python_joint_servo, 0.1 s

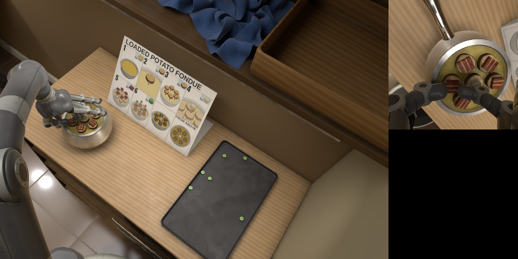R joints -69 35 -4 83 -30 71 65, 360 557 910, 20 -4 -98, 95 -22 20, 15, tips 0 -21 157, 30 115 165, 0 17 160, -30 115 164. Torso joints 647. Base. Camera 285 -141 1923, 36 35 -87, 79 -61 8
arm.servo_j([-1.208, 0.607, -0.066, 1.445, -0.528, 1.243, 1.128])
arm.gripper.move(0.015)
arm.move_thumb(0.000, -0.021, 0.157)
arm.move_index(0.030, 0.115, 0.165)
arm.move_middle(0.000, 0.017, 0.160)
arm.move_ring(-0.030, 0.115, 0.164)
torso.move(0.647)
base.move(0.000, 0.000, 0.000)

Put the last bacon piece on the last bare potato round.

arm.servo_j([-1.208, 0.608, -0.066, 1.445, -0.528, 1.243, 1.128])
arm.gripper.move(0.013)
arm.move_thumb(0.000, -0.020, 0.158)
arm.move_index(0.030, 0.117, 0.164)
arm.move_middle(0.000, 0.016, 0.160)
